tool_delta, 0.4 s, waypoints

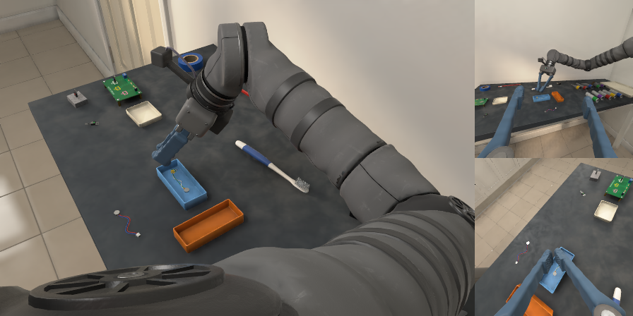R -141 507 584, -55 82 15, 25 0 97, 4. L -424 369 452, 98 7 19, 19 8 -98, 124. Camera 586, -2 67 75, 100 3 0

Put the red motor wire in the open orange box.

R469357494468497548503 L500500500
